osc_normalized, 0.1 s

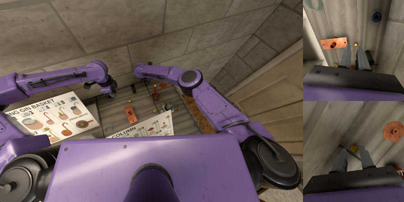R 619 12 64, 34 -16 -93, -41 -91 0, 35. L 420 220 202, 0 0 -100, 99 10 0, 17. Base. Head -2 66. Camera 110 -2 755, 41 -2 -91, -4 -100 0

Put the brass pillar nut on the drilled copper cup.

[-0.003, 0.001, -0.003, 0.000, 0.000, 0.000, 0.26, 0.000, 0.000, 0.000, 0.000, 0.000, 0.000, 0.63, 0.000, 0.000, 0.000, 0.000, 0.000]
